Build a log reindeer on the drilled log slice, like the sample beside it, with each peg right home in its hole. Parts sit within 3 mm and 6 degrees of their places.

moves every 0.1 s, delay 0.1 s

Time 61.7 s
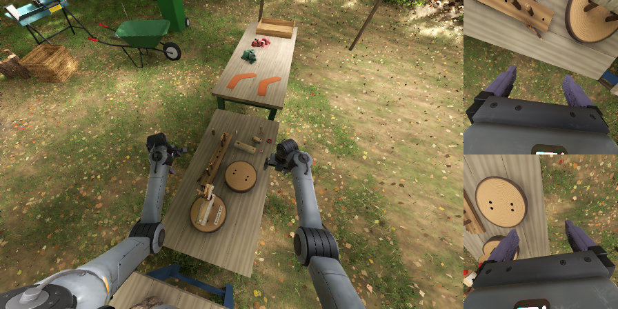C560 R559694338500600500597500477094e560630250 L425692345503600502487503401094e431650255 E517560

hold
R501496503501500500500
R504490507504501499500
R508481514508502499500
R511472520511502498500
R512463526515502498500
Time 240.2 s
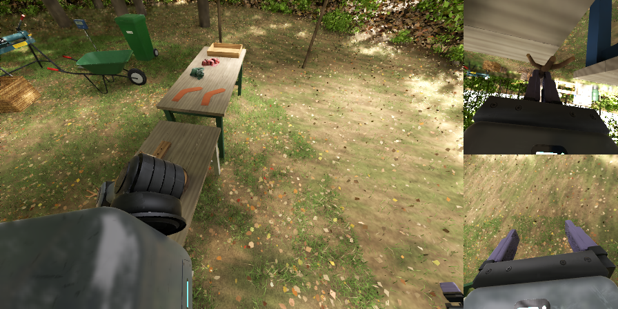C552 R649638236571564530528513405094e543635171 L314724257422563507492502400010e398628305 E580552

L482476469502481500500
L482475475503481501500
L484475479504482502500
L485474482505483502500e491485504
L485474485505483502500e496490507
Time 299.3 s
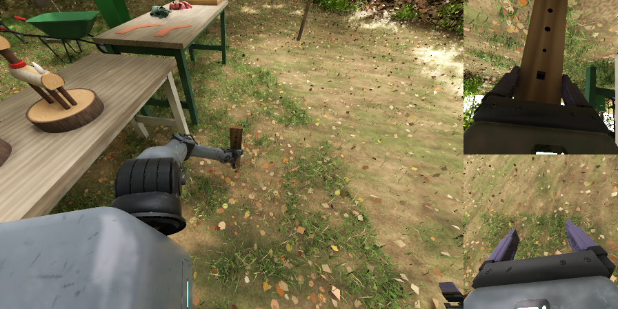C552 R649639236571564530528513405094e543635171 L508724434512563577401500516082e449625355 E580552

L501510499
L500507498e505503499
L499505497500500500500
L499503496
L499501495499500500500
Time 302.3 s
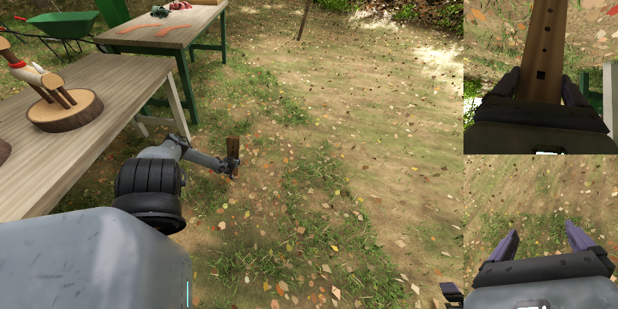C552 R649638236571564530528513405094e543635171 L502728416512566575401500516082e441623354 E580552

L498499492
L498499494
L498499495
L498498496
L499498496
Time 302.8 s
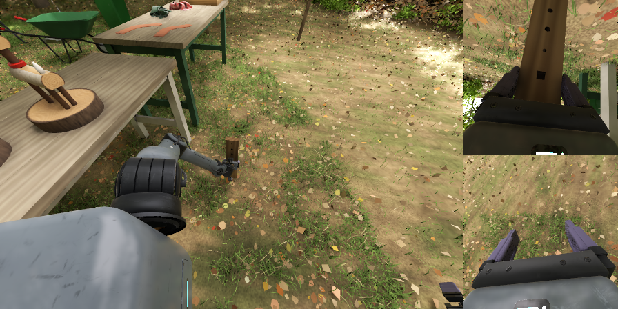C552 R650638236571564530528513405094e543635171 L501728412512566574401500516082e440622354 E580552

L499499497
L499499496
L499499496
L499499497
Le501497503
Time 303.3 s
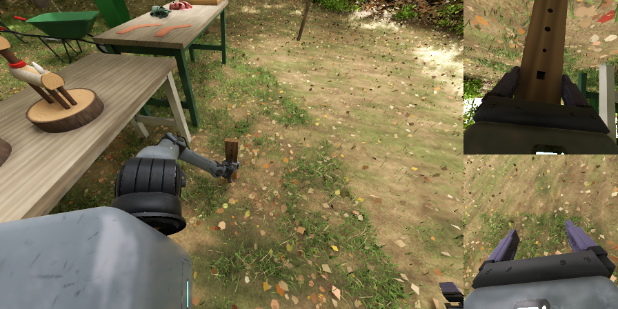C552 R650638236571564530528513405094e543635171 L500728410512566575401500516082e439622354 E580552

L500499499
hold
hold
hold
R495504503500497501500
R489509506501494502500
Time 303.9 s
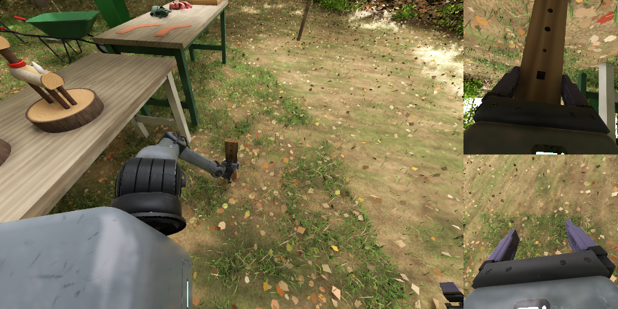C552 R649638236571564530529513405094e543635171 L500728409512566574401500516082e439621355 E580552

R480516510501490503500
R472522514501486504500
R468525517502484505500
R466526517502483505500
R466526517502483506500e485508515
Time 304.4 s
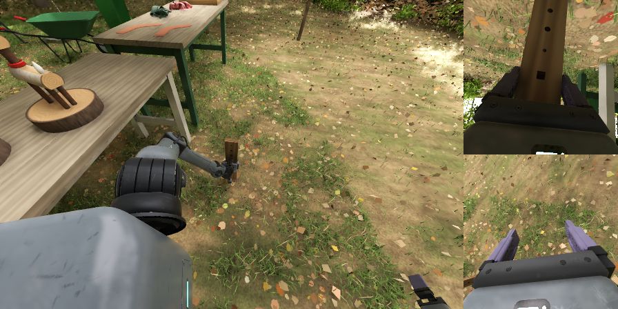C552 R636649242557568547549518415094e534642176 L500728409512566574401500516082e439621355 E580552

R466526517502482506500e488506515
R465527517502482506500
R465527516502482506500
R465526516502482506500
R465526516502483505500
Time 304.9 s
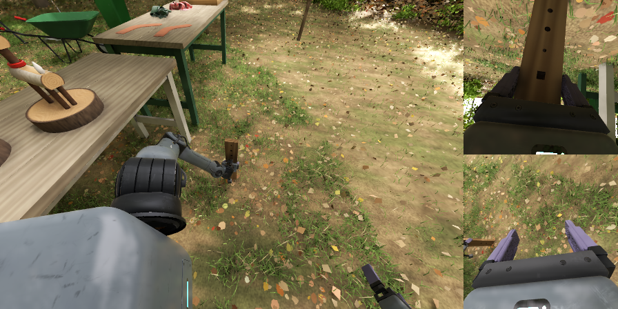C552 R616664251530570564573527437094e530644181 L500728409512566574401500516082e439621354 E580552

R465526516502483505500e502499493
R464526515502482506500e509496483
R465525514502482506500e513494480
R466526513502482505500e514493482 L501499500500500500500
R465525513502482505500e515490486
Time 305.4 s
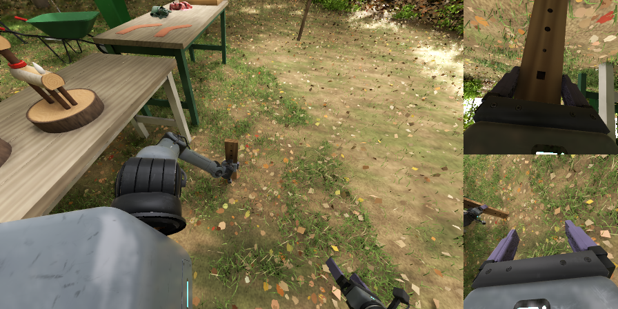C552 R596678259500569572586537465094e534642174 L500728409512566574401500516082e439622354 E580552

R464525514502483506500e517488491 L500498501
R465525514502483506500e518486498
R465525513502482505500e518484505
R467524512502483505500e517483511
R471522511501485504500e516483517
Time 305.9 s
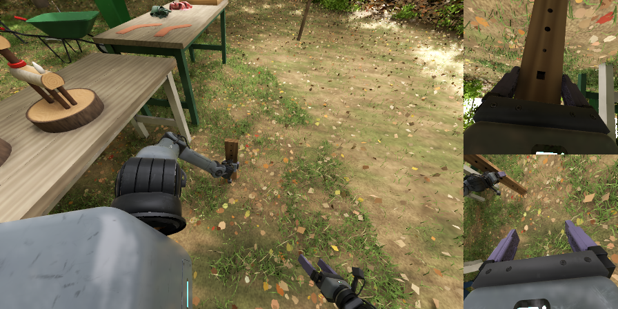C552 R576692266469565570588546496094e543635174 L500728409512566574401500516082e439621355 E580552

R478516508501489503500e512486516
R486509506501493502500e508489513
R493505502
R498501501500499500500
hold
